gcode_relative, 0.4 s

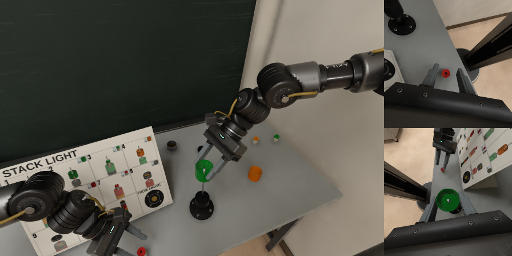R 417 -149 240, -17 62 -76, 96 26 0, 49. L 331 73 73, -32 -56 -77, -87 50 0, 43. Base. Head -17 41. Camera 130 -25 659, 72 -22 -66, -29 -96 0

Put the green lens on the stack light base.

T1 G91 G1 X-0.4 Y-0.6 Z-72.5 A0.0 B0.0 C0.0 S42.9
